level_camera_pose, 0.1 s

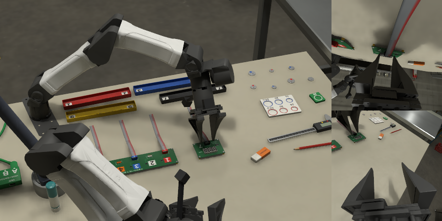R 88 1031 848, 61 42 67, 79 -43 -45, 75. L 104 1120 1155, 17 74 -65, 96 1 27, 34. Camera 1149, -1 66 75, 100 1 0
R522758462561542567579457455075 L526780539517574435596501527034

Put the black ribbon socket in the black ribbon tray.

L526781539517574435596501526034
